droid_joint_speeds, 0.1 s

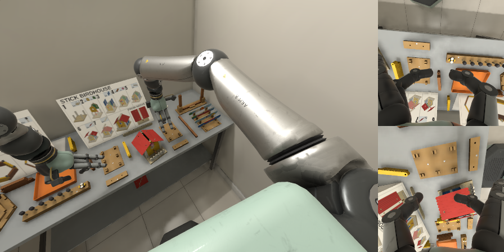R joints 101 2 -126 48 -70 32 -46, 683 -98 154, 0 0 -100, -100 -9 0, 59, tips 0 -45 144, 23 99 132, 0 31 132, -23 103 129. L joints 113 51 -121 111 -73 9 69, 492 292 163, 0 0 -100, -18 98 0, 28, tips 0 24 129, 23 -103 129, 0 -22 130, -23 -101 131. Torso joints 736. Base. Camera 129 -30 682, 62 -27 -74, -39 -92 0

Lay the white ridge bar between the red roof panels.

[0.01, 0.01, 0.01, 0.03, 0.00, -0.02, 0.01, 0.66, 0.000, 0.029, -0.042, 0.000, 0.000, 0.000, 0.000, -0.009, 0.001, 0.000, 0.000, 0.000, 0.00, 0.00, 0.00, 0.00, 0.00, 0.00, 0.00, 0.78, 0.000, 0.000, 0.000, 0.000, 0.000, 0.000, 0.000, 0.000, 0.000, 0.000, 0.000, 0.000, 0.000, 0.000, 0.000, 0.00]
